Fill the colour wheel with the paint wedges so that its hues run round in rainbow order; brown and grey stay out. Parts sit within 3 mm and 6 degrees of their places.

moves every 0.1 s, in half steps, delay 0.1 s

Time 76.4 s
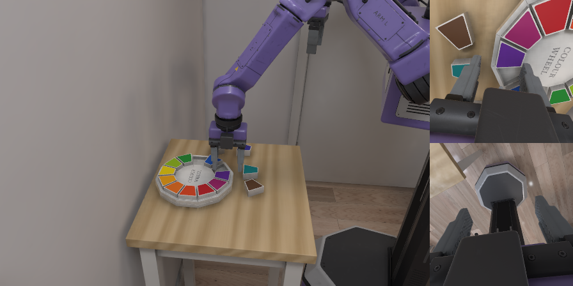C531 R578580529500600500539500592094e634519592 L512637448499600500401499512058e567517451

L579520539
L543518522
hold
hold
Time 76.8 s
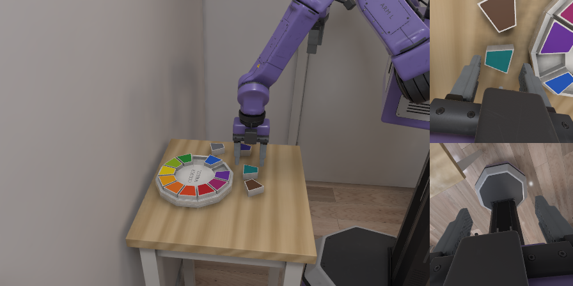C531 R578580530500600500539500592094e634519592 L524640454500600500401500511058e570515455

hold
hold
L502516500
L500530500
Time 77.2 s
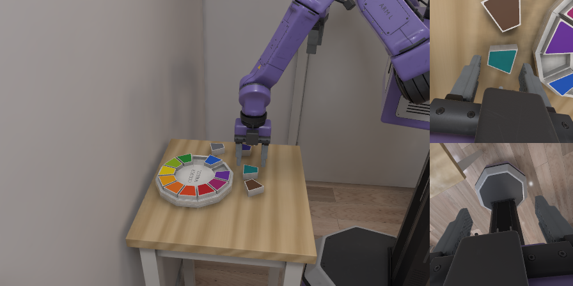C531 R578580529500600500539500592094e634519592 L524640454500600500401500511058e570515455

L500536500
L498530500
L500520500
L502516500
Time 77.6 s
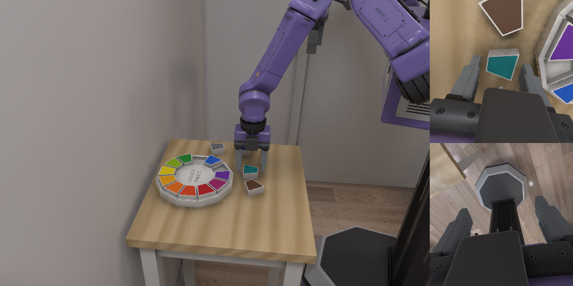C531 R578580529500600500539500592094e634519592 L524646454500600500401500511058e566519455

hold
hold
hold
L500500500500500502470
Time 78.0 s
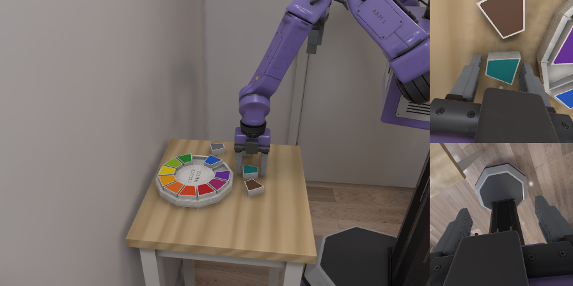C531 R578580529500600500539500592094e634519592 L524647454500600500401500511058e565519455

hold
hold
hold
hold
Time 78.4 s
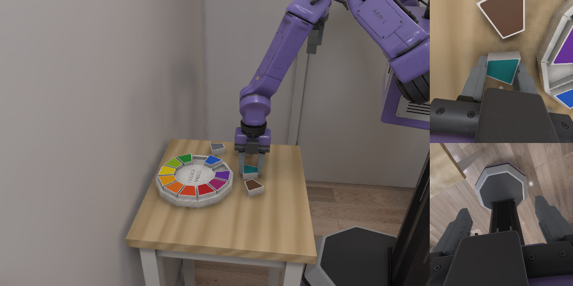C531 R578580529500600500539500592094e634519592 L524647454499600500401499511041e566519455

hold
L500478500
L498456500500504500500
L488434504500516500500
L476430507500532498500
L453442514500556498500
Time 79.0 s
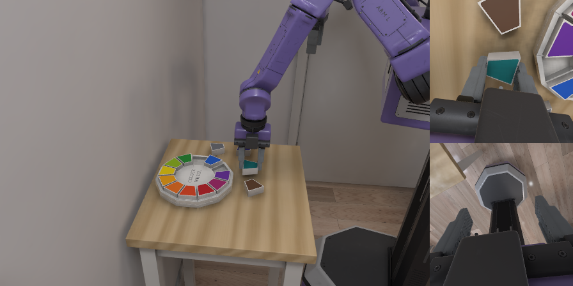C531 R578580529500600500539500592094e634519592 L524640454499600500401499516041e570514454

L433458520500580498500
L415478525500602500500
L405490527500614500500
L401498528500620500500
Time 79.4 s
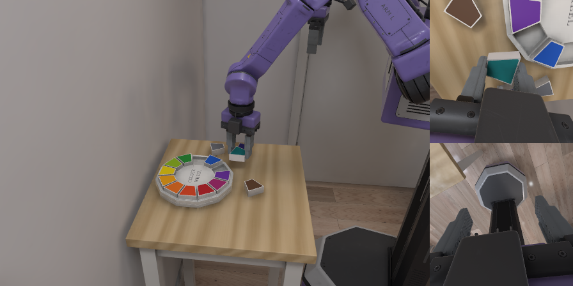C531 R578580529500600500539500592094e634519592 L512633458500600500420500560041e566516449

L399500530500622502500
L405506529500616502500
L413514525502604502500
L433522520500582502500
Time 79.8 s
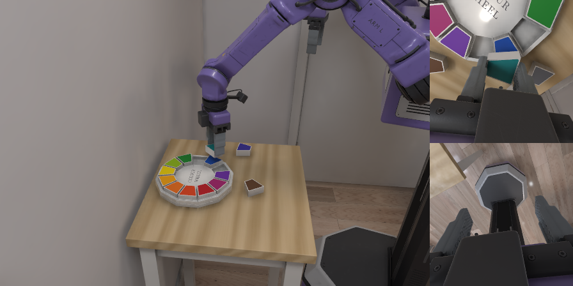C531 R578580529500600500539500592094e634519592 L496634463500600500478500597041e556526443

L451524514502560502500
L474518509500534502500
L488508506500516500500
L498502502
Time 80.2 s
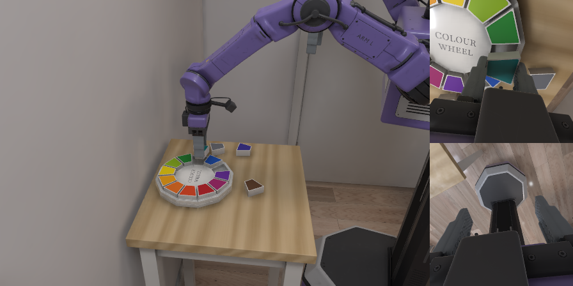C531 R578580529500600500539500592094e634519592 L487637465500600500511500599041e552533442

hold
hold
hold
L500504502
L500508502
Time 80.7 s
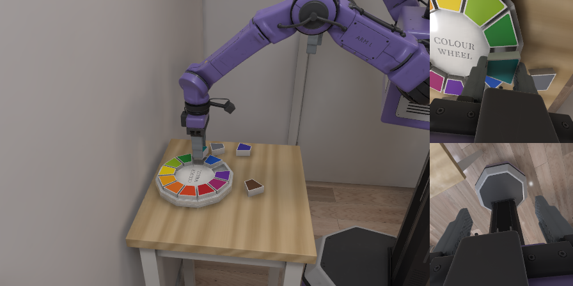C531 R578580529500600500539500592094e634519592 L487637465500600500512500599041e551533442

L502512502
L502514500
L502514500
L500514500
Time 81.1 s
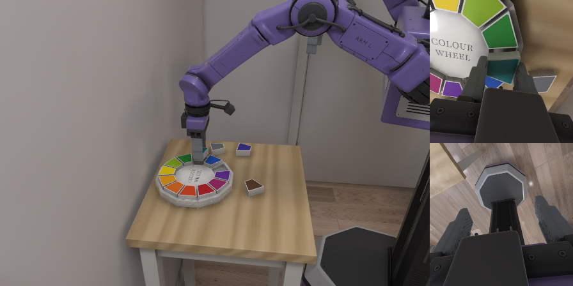C531 R578580529500600500539500592094e634519592 L487639465500600500512500599041e551535443

L500514500
L500514500
L500514500
L500514500
